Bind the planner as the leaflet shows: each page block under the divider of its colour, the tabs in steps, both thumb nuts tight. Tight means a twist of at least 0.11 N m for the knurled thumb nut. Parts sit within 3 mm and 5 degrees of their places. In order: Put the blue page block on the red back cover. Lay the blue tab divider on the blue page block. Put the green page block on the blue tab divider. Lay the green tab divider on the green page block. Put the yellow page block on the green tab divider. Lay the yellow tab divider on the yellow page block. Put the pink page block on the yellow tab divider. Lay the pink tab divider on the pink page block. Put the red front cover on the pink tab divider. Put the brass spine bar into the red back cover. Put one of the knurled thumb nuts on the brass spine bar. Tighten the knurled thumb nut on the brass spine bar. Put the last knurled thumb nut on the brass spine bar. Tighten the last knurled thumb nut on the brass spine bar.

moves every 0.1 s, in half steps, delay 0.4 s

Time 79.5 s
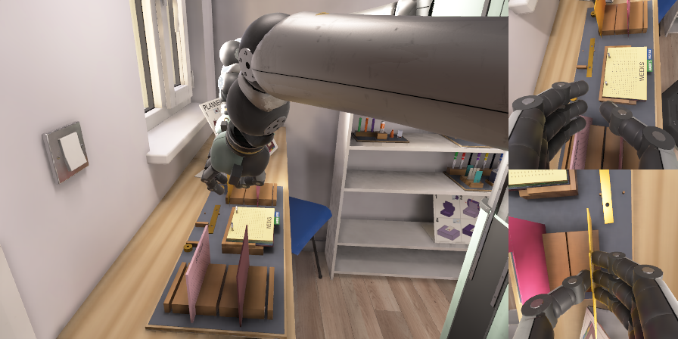C522 R484583466498598478400500508000t500493644i523506646m500506646r477505647e548492516 L487558380487573567598519498013t500516645i523486646m500486646r477486647e550504283

R510410467467498509500
R519438454474498518500
R531466441483498528500
R541496430492498538500
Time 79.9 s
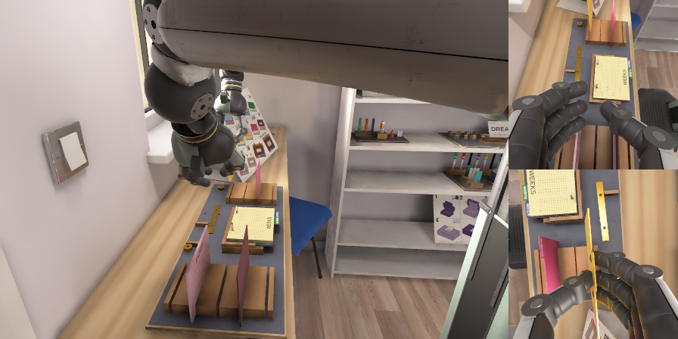C522 R483562462496591459400499509000t500493644i523506646m500506646r477505647e555487523 L482552377505571571600500493013t500516645i523486646m500486646r477486647e543499289

R550514418498500544500
R554526413501500548500
R554526413503500550500 L503498499
R552530419503502548500
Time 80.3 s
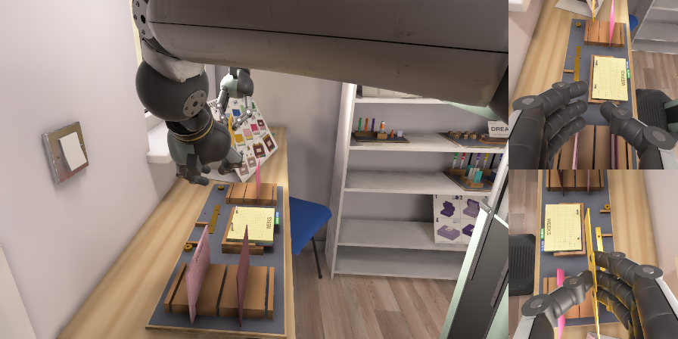C522 R488551451483582445402484508000t500493644i523506646m500506646r477505647e564491532 L482552377506571570600499493013t500516645i523486646m500486646r477486647e543499289

R548534428503506548500
R539536446505508544500
R531538463509510540500
R525538473508512535500
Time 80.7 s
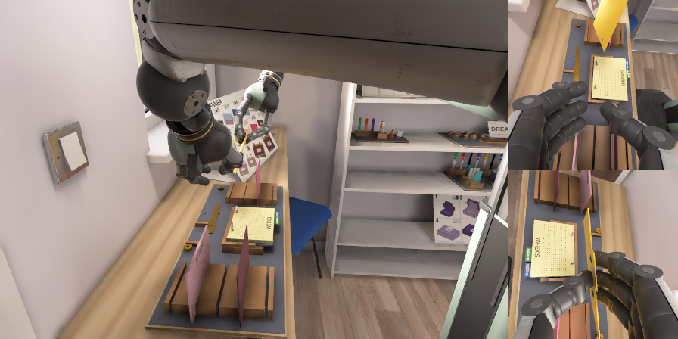C522 R498556432455572447413450506000t500493644i523506646m500506646r477505647e570501534 L482552377506571570600500492013t500516645i523486646m500486646r477486647e543499289

R519536484507512528500e540598474
R516534491507512526500e544604463
R515536493507512526500e542606450
R516540491508514529500e545612431
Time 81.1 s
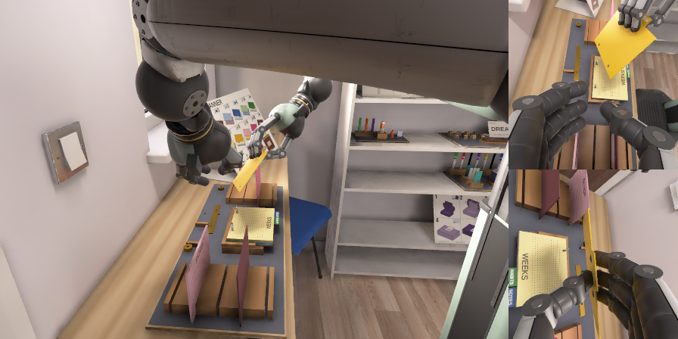C522 R505564421432556453433426508000t500493644i523506646m500506646r477505647e575517531 L482552377506571570600500493013t500516645i523486646m500486646r477486647e543499289

R516544491511516534500e555616416
R519550490512518537500e560606407
R520556486512522541500e552590402
R523556483514522544500e550576399
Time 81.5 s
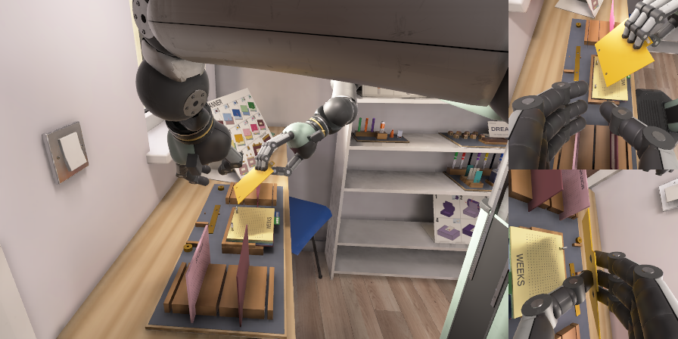C522 R508571418419545462449414509000t500493644i523506646m500506646r477505647e584540521 L482552377506571570600500493013t500516645i523486646m500486646r477486647e543499289

R522550482514520542500t500527483r500481490e559564405
R518542485512516532500e558548419
R514530490507510522500e543530441
R508516495505506515500e524516464
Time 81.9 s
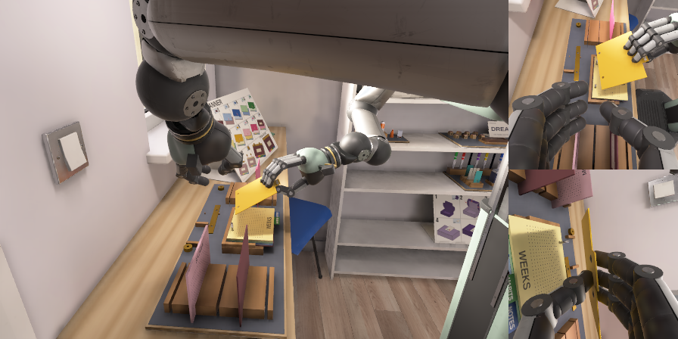C522 R512582416406523476475403506000t500493644i523506646m500506646r477505647e597559502 L482552377506571570600500493013t500516645i523486646m500486646r477486647e543499289

R504506500
hold
hold
hold
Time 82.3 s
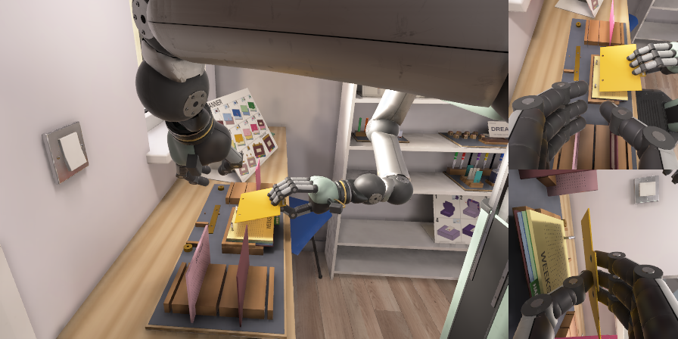C522 R515589413401504487496400501000t500493644i523506646m500506646r477505647e606566489 L482552377506571570600500492013t500516645i523486646m500486646r477486647e543499290

hold
hold
R501500503 L505498504
R500500504 L504498506
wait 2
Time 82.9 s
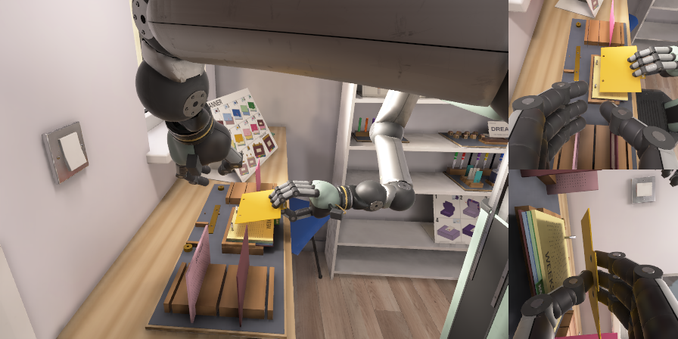C522 R515590413401502487498400500000t500493644i523506646m500506646r477505647e607566489 L482552377506571570600500493013t500516645i523486646m500486646r477486647e543499290

hold
R498500499
R492504499
R484508496499500497500
R482508496
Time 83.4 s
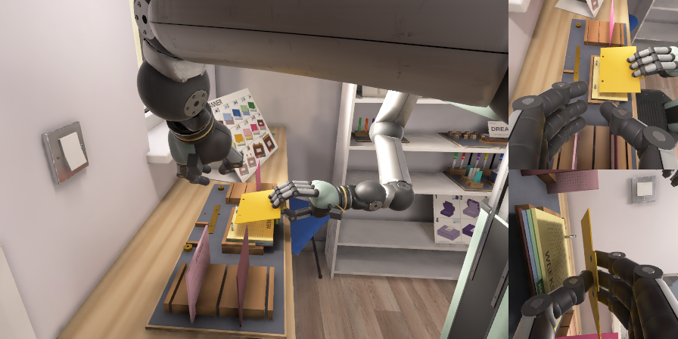C522 R515590413401502487498400500000t500493644i523506646m500506646r477505647e606566489 L482552377506571570600500493013t500516645i523486646m500486646r477486647e543499290

R486506497
R494504500499500497500
R498504499500500496500
R502504501500500496500
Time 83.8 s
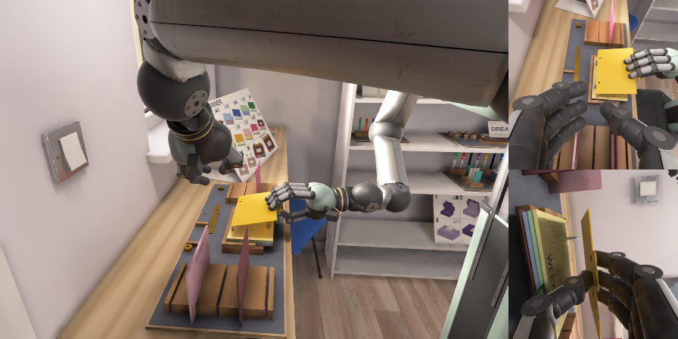C522 R512592413401504487496400500000t500493644i523506646m500506646r477505647e605567487 L482552377506571570600500493013t500516645i523486646m500486646r477486647e543499290

R502502501500500496500t500526484m500484492r500481489
R502502501500500496500
R501500503500500496500
R501500503500500494500
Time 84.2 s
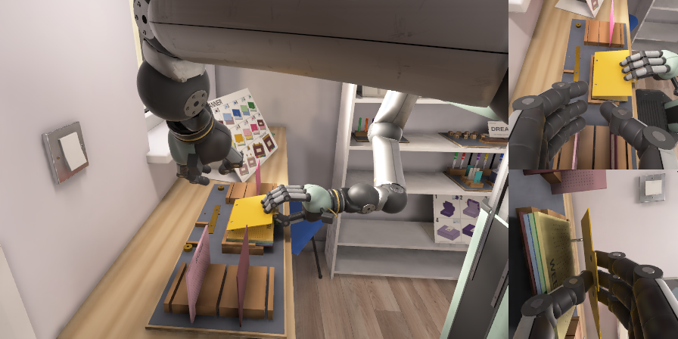C522 R510593412401506488494400501000t500493644i523506646m500506646r477505647e604567487 L482552377506571570600500493013t500516645i523486646m500486646r477486647e543499290

R501500503500500496500
R501498503499500497500
R502498501
hold
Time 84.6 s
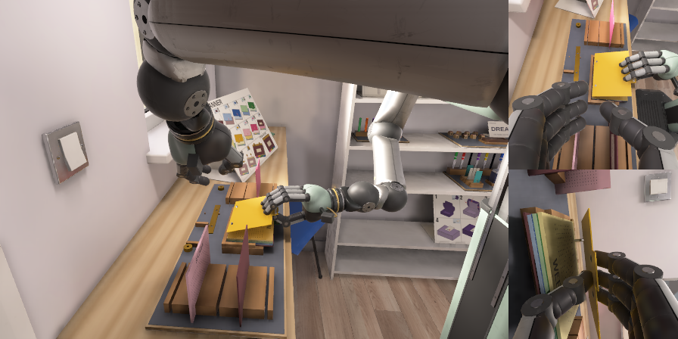C522 R510594412401510488490401501000t500493644i523506646m500506646r477505646e604567488 L482552377506571570600500493013t500516645i523486646m500486646r477486647e543499290

hold
hold
Rt500514493i500491496m500492496r500490495 L500506496497500501500
Rt500501500i500499500m500499500r500499500 L496516488496500500500
Rt500499500i500501500m500501500r500501500 L491532479491500501500
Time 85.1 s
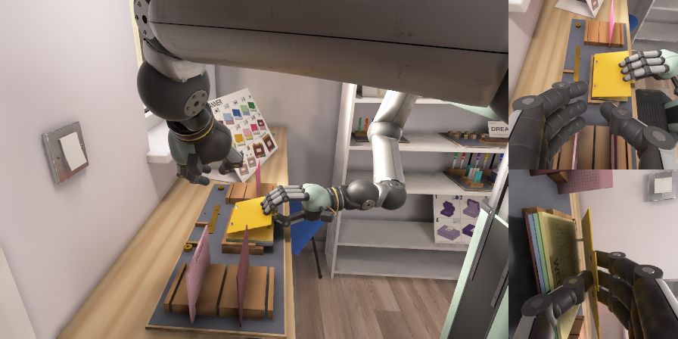C522 R510594412401511487489401501000t500493644i523506646m500506646r477505646e604566488 L482552377506571570600500493013t500516645i523486646m500486646r477486647e543499290

R501496503 L487548472487500501500
Rt500500499i500501499m500501499r500501499 L483558466484500503500
R501496503t500499499 L480562463482500502500
R502496501t500495500i500505500m500505500r500505500 L482560463482502502500
R504494501t500491500i500508500m500508500r500510500 L486550469484500503500
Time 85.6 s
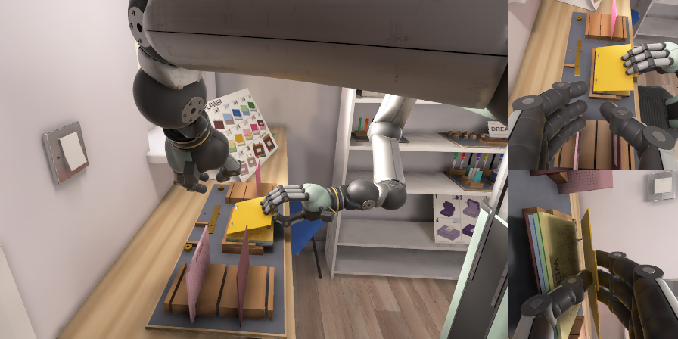C522 R510594412401511487489401501000t500491645i523508647m500507647r477506647e604566488 L480557374505574567600500492013t500516645i523486646m500486646r477486647e542499291

R508494501t500491500i500507500r500508500 L491536478489500502500
R515496501t500494500i500504500 L495522485491500501500
R526498499 L498510493
R535498498
